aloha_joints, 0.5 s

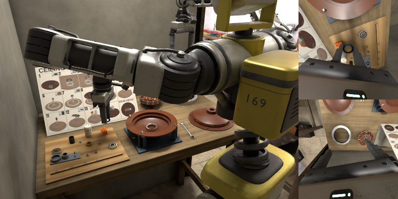R joints 126 39 -122 81 -62 88 -146, 501 -249 312, 1 0 -100, 0 100 0, 110. L joints 105 43 -124 103 -84 65 -81, 440 213 106, 0 0 -100, -70 71 0, 32. Torso joints 431. Base. Camera -274 535 542, 72 -54 -42, -61 -80 -1
[1.841, 0.756, -2.168, 1.795, -1.461, 1.134, -1.411, 0.29, 2.208, 0.679, -2.124, 1.418, -1.081, 1.533, -2.547, 1.00, 0.431, 0.000, 0.000, 0.000]

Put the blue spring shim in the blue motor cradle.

[1.819, 0.518, -2.126, 1.956, -1.518, 1.091, -0.994, 0.27, 2.210, 0.678, -2.123, 1.415, -1.080, 1.536, -2.549, 1.00, 0.429, 0.000, 0.000, 0.000]
